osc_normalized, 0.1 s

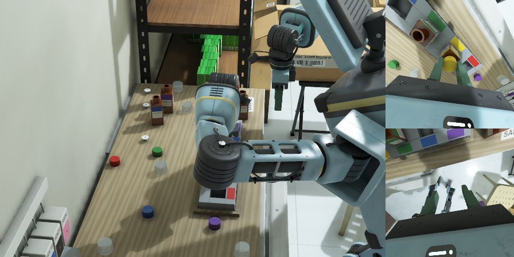R 398 -4 180, -1 0 -100, 50 -86 0, 56. L 430 255 131, 0 1 -100, -88 47 0, 31. Base. Camera -324 1384 1102, 50 -67 -55, -80 -60 -1

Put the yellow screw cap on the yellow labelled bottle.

[0.000, 0.000, 0.000, 0.000, 0.000, 0.000, -0.02, 0.000, 0.000, 0.000, 0.001, -0.003, -0.335, 0.55, 0.000, 0.000, 0.000]
